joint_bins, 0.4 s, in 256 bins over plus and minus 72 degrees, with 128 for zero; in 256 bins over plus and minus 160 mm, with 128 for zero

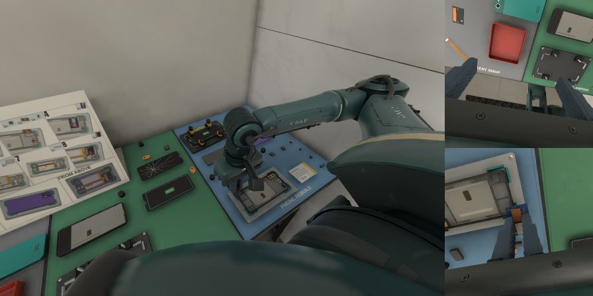R joints 79 63 -90 139 -100 88 76, 296 -210 74, 0 0 -100, 0 100 0, 11. L joints 106 72 -78 116 -72 112 -132, 356 326 273, 0 0 -100, 0 -100 0, 110. Torso joints 404. Base. Head -32 45. Camera 99 -43 483, 60 -37 -71, -53 -85 0

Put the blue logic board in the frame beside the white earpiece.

124 168 130 131 129 120 91 21 128 128 128 128 128 128 128 255 128 128 128 128 128 128
